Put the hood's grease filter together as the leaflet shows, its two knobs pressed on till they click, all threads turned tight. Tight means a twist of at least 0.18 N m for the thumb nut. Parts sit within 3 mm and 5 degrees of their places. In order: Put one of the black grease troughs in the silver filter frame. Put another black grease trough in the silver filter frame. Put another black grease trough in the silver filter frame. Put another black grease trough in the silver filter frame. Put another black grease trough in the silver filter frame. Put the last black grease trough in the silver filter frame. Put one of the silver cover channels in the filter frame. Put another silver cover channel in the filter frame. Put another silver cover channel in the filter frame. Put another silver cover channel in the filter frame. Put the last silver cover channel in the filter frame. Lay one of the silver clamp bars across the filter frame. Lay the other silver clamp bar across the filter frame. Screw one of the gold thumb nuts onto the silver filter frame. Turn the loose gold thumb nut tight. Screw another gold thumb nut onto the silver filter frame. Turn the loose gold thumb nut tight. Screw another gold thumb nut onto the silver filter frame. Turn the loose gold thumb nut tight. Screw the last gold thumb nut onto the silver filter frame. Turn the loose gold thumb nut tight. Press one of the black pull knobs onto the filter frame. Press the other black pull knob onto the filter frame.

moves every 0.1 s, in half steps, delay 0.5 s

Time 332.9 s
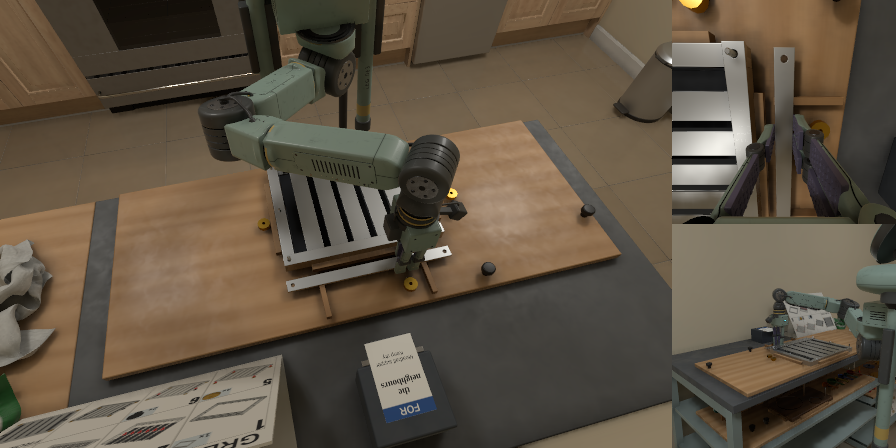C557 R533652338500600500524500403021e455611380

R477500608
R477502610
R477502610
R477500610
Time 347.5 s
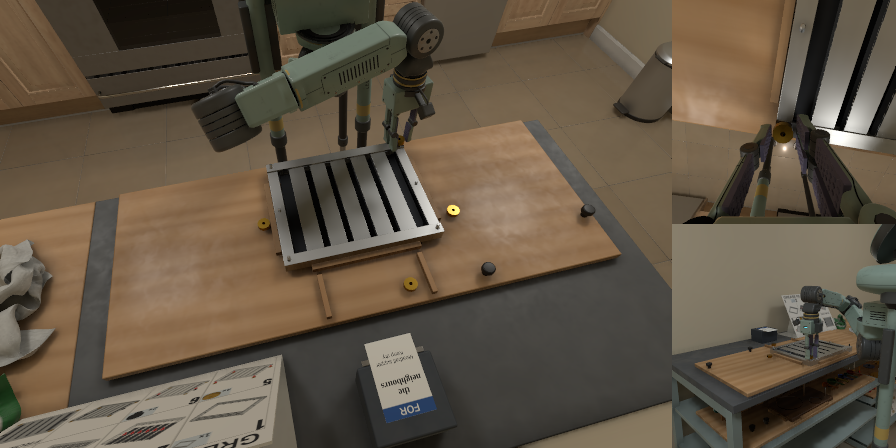C557 R536649412500600500418500442031e454608381

R500500500500392500500e498496502
R500500500500394500500e500500500
R500500500500394500500e500498502
R500500500500396500500e500500500
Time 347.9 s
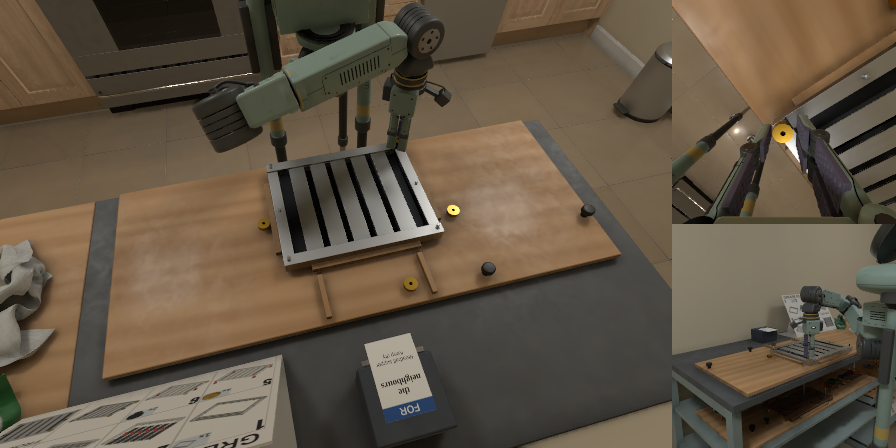C557 R537649412500600500484500401031e454609381

R500500500500394500500e500500500
R500500500500394500500e500504498
R500500500500394500500e498498502
R500500500500394500500e500500500
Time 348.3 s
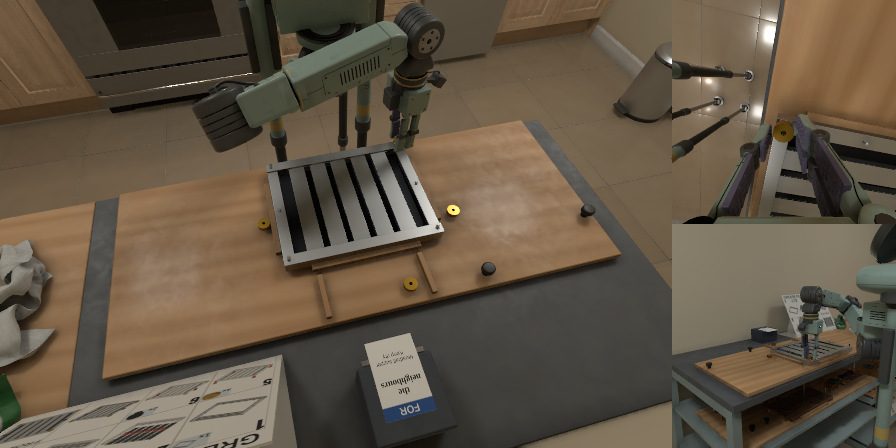C557 R537649412500600500560500420031e455609381

R500500500500390500500e503506497
R500500500500392500500e500502498
R500500498500394500500e497494503
R500500500500394500500e498496502
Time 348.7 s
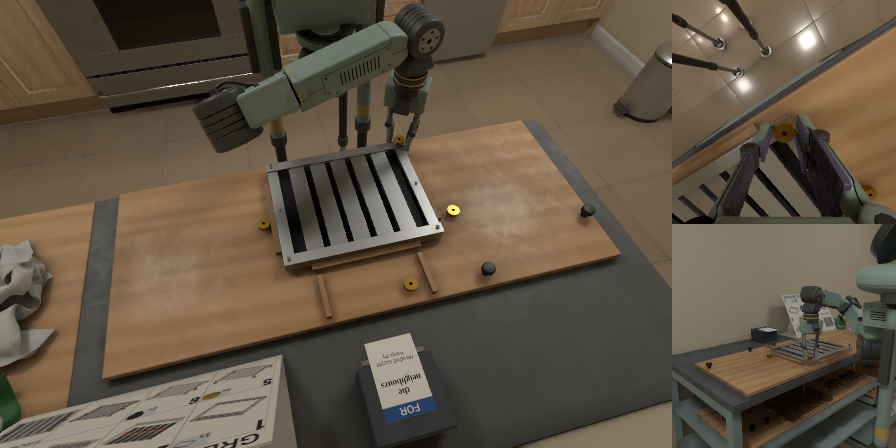C557 R537649412500600500599500486031e455609381

R500500500500394500500e503506497
R500500500500392500500e506512493
R500500500500408500489e513524486
R500500500500480500500
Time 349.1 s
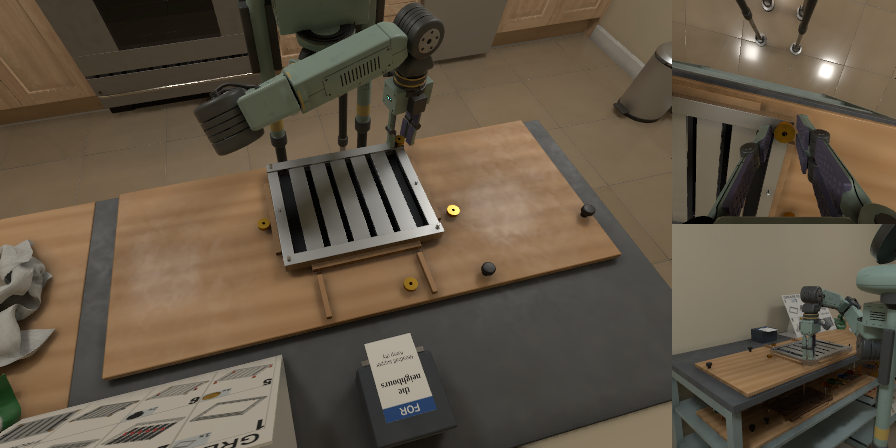C557 R537649412500600500579500561031e455609381

R500500500500560500500
R500500500498600500500e468428544
R500500498500610500500
R500500498500608500500e483456531
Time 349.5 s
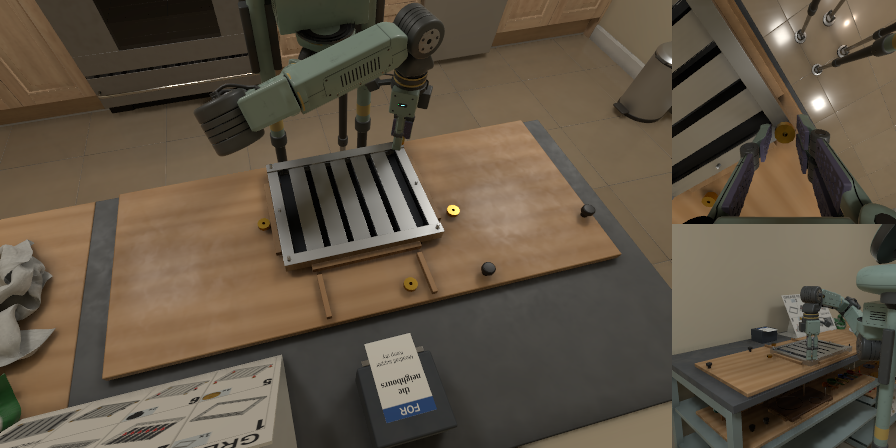C557 R537649412500600500522500598031e455610380

R500500498500608500500e496490509
R500500498500610500500e502502498
R498500498500610502500e502498500
R498498498500608502500e500502498
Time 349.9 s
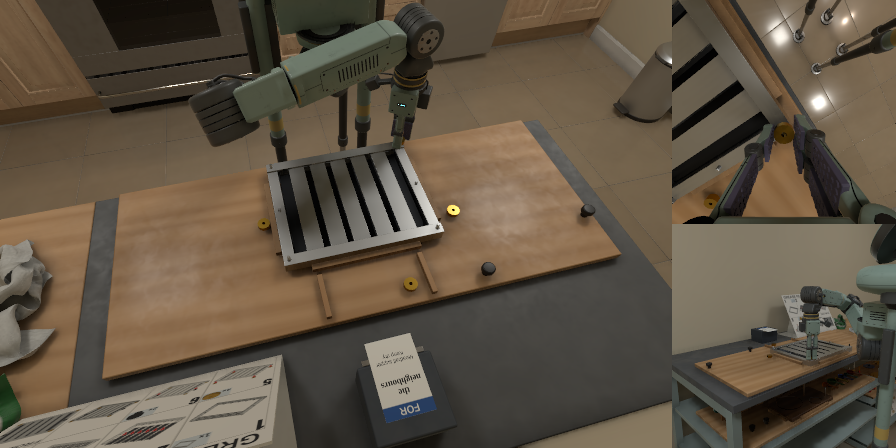C557 R537649413500600500552500586024e451600386

R498498498500608502500e500498502
R498498498500608500500e496492507
R498498498498610502500e497492503
R498498498500610502500e502498498
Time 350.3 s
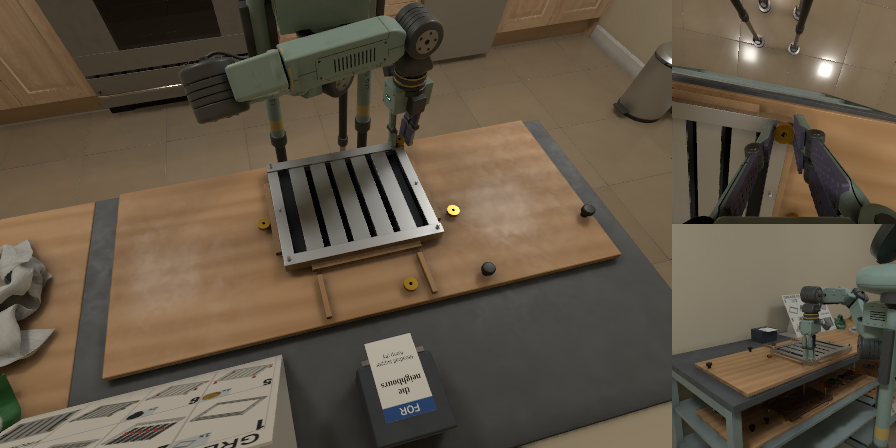C557 R537649413500600500595500532024e450599387

R498498498500608502500e500498500
R498498498500610500500e500502500
R498498498500610502500e497496503
R498498498500610502500e500496502
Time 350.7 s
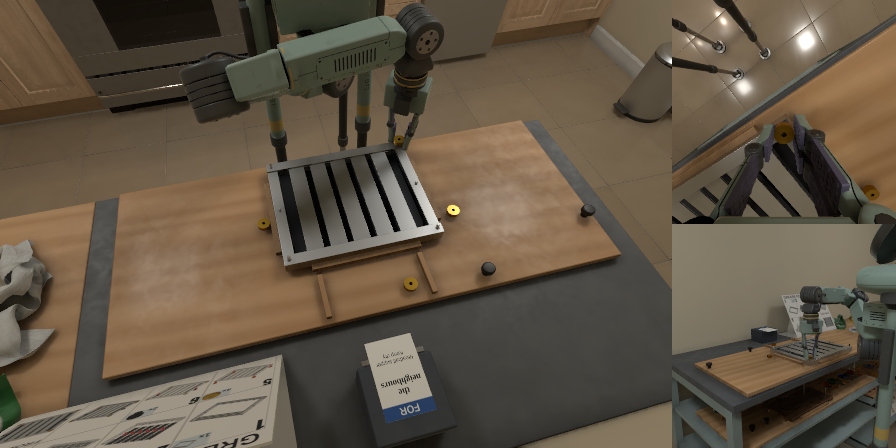C557 R537649413501600501585500447024e450599388

R498498498500610502500e500498500
R498498500500608500500e500500500
R498498500500608500500e500504498
R498498500500610502500e500498500
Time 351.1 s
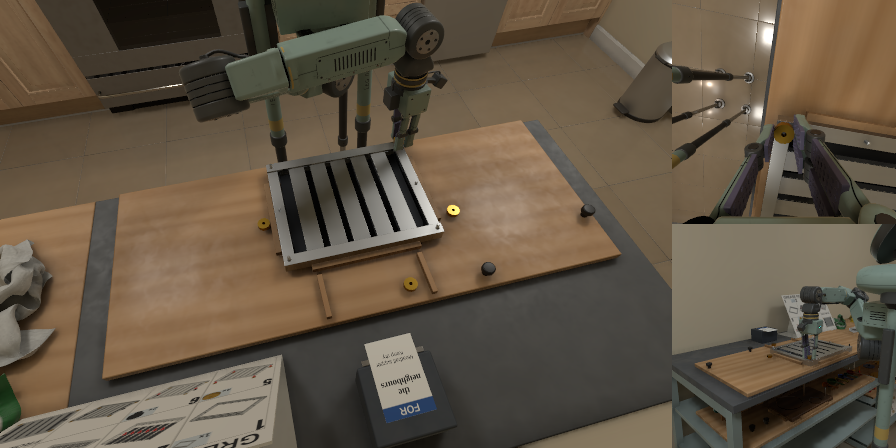C557 R537649412500600500521500402024e450599388

R498498500500608502500e503502497
R498498500500610500500e499496504
R498498500500608500500e498498502
R498498500500608500500e500498502
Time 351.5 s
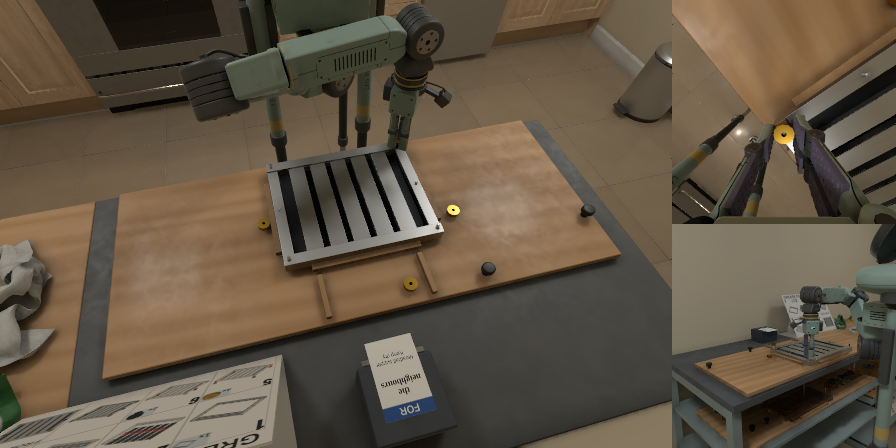C557 R537649412500600500445500417024e450599387

R498498500500608500500e500498502
R498498500500608500500e495484513
R500498500500600500500e495484513
R500498500500562500500
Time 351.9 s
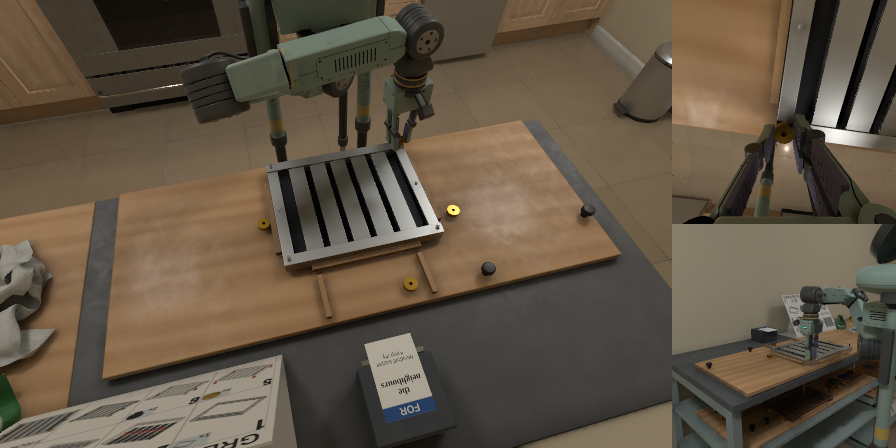C557 R537649412500600500404500472024e450599388

hold
hold
R500498498500500500500
R500498498500494500510
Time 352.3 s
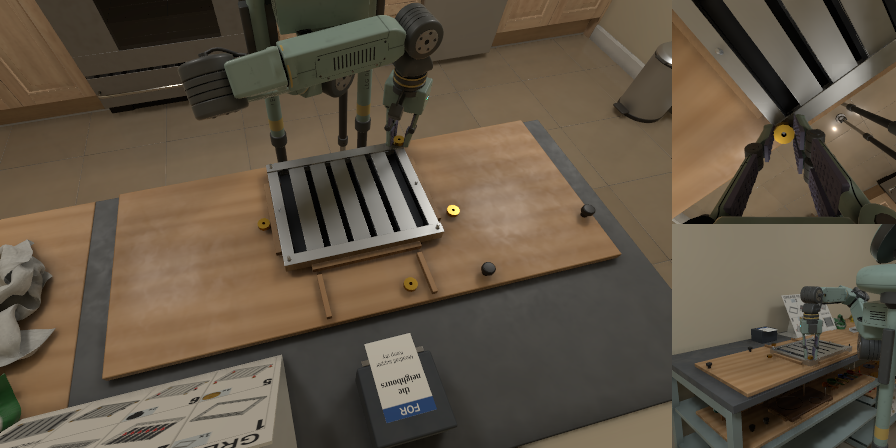C557 R537649412500600500418500557024e449597389

R500498500500456500507e512534474
R500498500500414500500
R500500500500394500500
R500500500500394500500e523546468
